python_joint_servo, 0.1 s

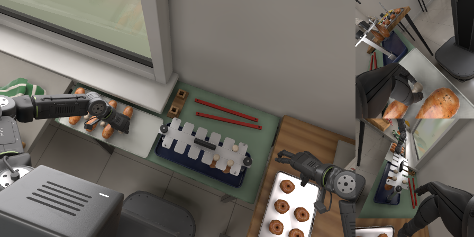R joints 105 93 -114 108 117 -57 -55, 410 -378 1032, 0 0 -100, 50 86 0, 81, tips 13 -11 103, 20 88 105, 5 90 105, -9 34 55, -18 33 50. L joints 52 59 -94 96 92 -40 -64, 385 236 786, 0 16 -99, 0 99 16, 10, tips 13 -24 104, 13 -56 105, 6 -37 57, -8 -34 51, -18 -34 46. Torso joints 801. Base. Camera 159 -131 1839, 32 15 -93, 38 -92 -2
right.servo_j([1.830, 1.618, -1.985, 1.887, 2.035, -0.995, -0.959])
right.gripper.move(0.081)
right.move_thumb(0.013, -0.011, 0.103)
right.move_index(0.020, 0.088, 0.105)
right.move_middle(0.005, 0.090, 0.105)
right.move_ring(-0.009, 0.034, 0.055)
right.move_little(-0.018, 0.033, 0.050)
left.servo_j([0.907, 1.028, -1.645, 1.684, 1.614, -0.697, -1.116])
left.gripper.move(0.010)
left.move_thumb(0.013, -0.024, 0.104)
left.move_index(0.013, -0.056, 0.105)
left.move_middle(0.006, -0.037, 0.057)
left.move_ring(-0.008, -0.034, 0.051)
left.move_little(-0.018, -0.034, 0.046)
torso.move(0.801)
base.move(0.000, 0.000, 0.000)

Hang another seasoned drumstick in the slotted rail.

right.move_thumb(0.012, -0.011, 0.103)
right.move_index(0.021, 0.090, 0.104)
right.move_middle(0.005, 0.090, 0.106)
right.move_little(-0.018, 0.033, 0.049)
left.servo_j([0.909, 1.107, -1.545, 1.714, 1.856, -0.760, -1.305])
left.gripper.move(0.000)
left.move_thumb(0.013, -0.028, 0.103)
left.move_index(0.013, -0.052, 0.104)
left.move_middle(0.005, -0.037, 0.057)
left.move_ring(-0.009, -0.034, 0.051)
